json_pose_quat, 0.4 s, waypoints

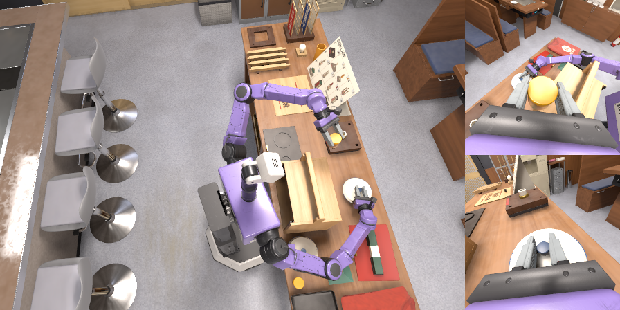R 678 -99 66, 42 84 -34, 89 -45 1, 27. L 504 85 449, 22 -81 -54, -97 -26 0, 52. Base. Camera -92 -312 1602, 11 39 -91, 94 -35 -4
{"right": {"position": [0.678, -0.099, 0.066], "rotation": [0.300, -0.696, -0.432, -0.489], "gripper": 0.027}, "left": {"position": [0.504, 0.085, 0.449], "rotation": [0.290, 0.698, -0.534, 0.379], "gripper": 0.052}, "base": [0.000, 0.000, 0.000]}

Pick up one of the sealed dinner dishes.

{"right": {"rotation": [0.299, -0.697, -0.432, -0.488], "gripper": 0.015}, "left": {"position": [0.503, 0.085, 0.449], "gripper": 0.040}}
